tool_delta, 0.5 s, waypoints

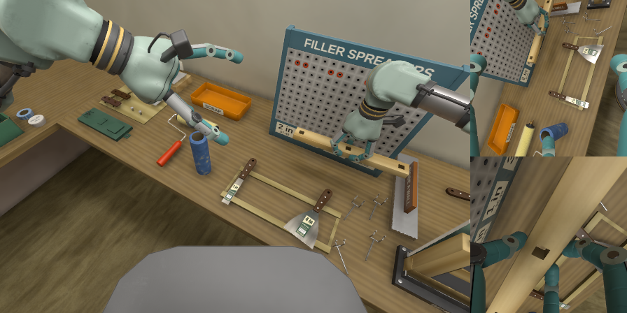R 329 516 426, 0 100 1, -47 1 -88, 38, tips 0 -35 147, 17 15 143, -17 15 143. L -39 251 321, 71 67 22, 20 10 -97, 142, tips 0 82 147, 71 -41 147, -71 -41 147. Base. Head 0 52. Camera 692, 0 79 62, 100 0 0

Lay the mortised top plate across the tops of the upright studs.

R570528382500500487485t500515495i495492497m505492497 L500500500500500500500 B500500500
